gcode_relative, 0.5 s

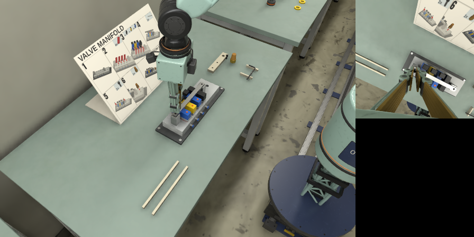R 446 -639 1017, 0 0 -100, -94 -33 0, 8. Camera 969 -280 1733, -52 -35 -78, -56 83 0

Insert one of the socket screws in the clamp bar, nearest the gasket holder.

G91 G1 X-0.7 Y0.6 Z-11.3 A0.0 B0.0 C0.0 S0.0
